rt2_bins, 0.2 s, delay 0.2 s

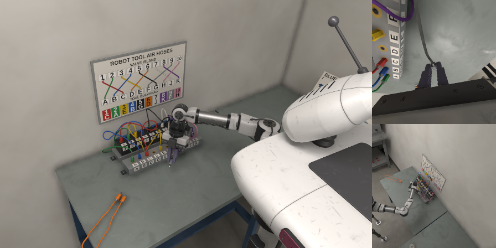R 733 92 93, -18 23 -96, -76 -65 -2, 14. Base. Camera -145 543 1025, 69 -40 -60, -46 -88 6

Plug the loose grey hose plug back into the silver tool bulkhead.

0 129 120 139 106 98 160 255 128 128 128
